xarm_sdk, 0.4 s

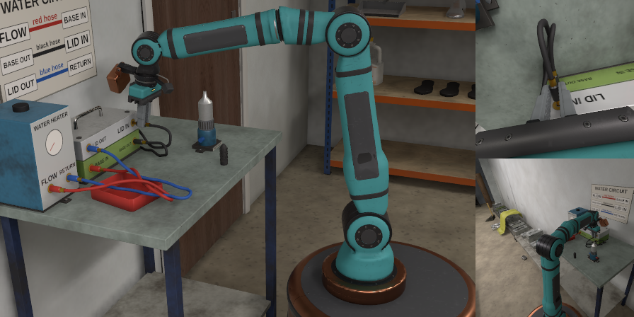R 725 -6 103, 16 -5 -99, 31 95 0, 14. Camera 277 1779 721, 9 -92 -38, -100 -9 -2
arm.set_servo_cartesian([725.0, -6.1, 103.4, 179.8, 9.4, 161.6])
arm.set_gripper_position(112)

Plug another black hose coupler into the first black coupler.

arm.set_servo_cartesian([736.3, -9.4, 102.7, 179.7, 9.4, 161.6])
arm.set_gripper_position(4)
